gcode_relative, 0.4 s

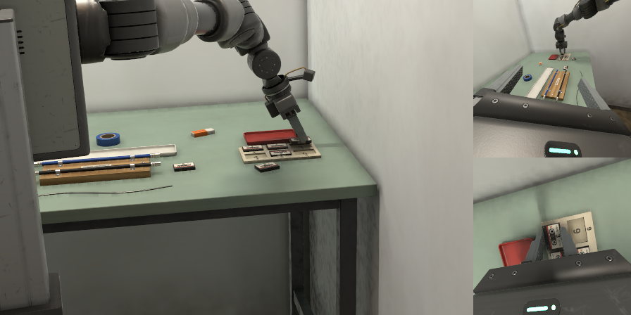R 540 -720 36, -6 -42 -91, -99 13 0, 32. L 502 51 227, 18 -98 -7, -93 -15 -34, 110. Camera -1234 -122 631, 92 -22 -33, -25 -97 -4

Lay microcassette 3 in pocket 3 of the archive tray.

T1 G91 G1 X0.3 Y0.0 Z-1.7 A0.0 B0.0 C0.0 S0.3
